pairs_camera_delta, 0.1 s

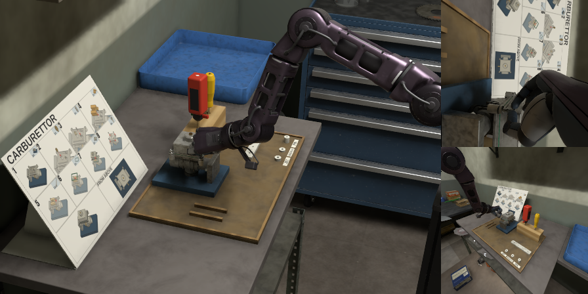R -51 17 1842, -25 24 94, -97 2 -26, 0, tips 14 29 90, 16 46 92, 6 36 59, -8 35 52, -18 34 47. Base. Camera 2002, 1 -85 -53

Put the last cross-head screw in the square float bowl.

position x=+0 y=+2 z=+2 grip=+1 thumb thumb_x=+0 thumb_y=+2 thumb_z=-1 index index_x=+0 index_y=-1 index_z=-1 middle middle_x=+0 middle_y=+0 middle_z=+0 ring ring_x=+0 ring_y=+0 ring_z=+0 little little_x=+0 little_y=+0 little_z=+0
